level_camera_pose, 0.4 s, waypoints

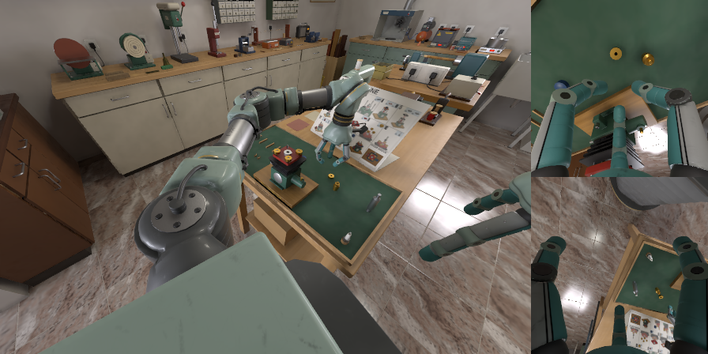R 308 246 100, 0 100 0, -52 0 85, 142, tips 0 -82 147, 71 41 147, -71 41 147. L 237 419 514, -1 100 -1, 63 0 -77, 37, tips 0 27 147, 23 -13 147, -23 -13 147. Base. Head 59 45. Camera 538, 0 70 71, 100 0 0
R577561275500600500448500585142t500500500i500500500m500500500 L559605379499600499563500423037t500500500i500500500m500500500 B500500500 E500500

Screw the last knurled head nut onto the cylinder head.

L568618381500600500579500439037
